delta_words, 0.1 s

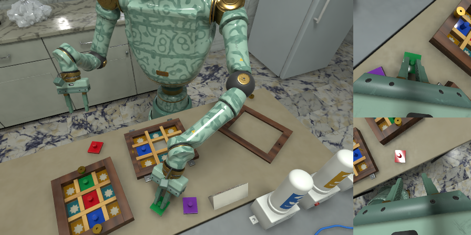R -391 628 613, 5 91 -42, -99 -2 -15, 50. L -49 722 272, -31 84 -45, -83 0 56, 17. Base. Camera 761, 1 74 67, 100 -1 0

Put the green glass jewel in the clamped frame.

R right 0 L right 2 up 31 away 9 cw 1 close 17 B500500500
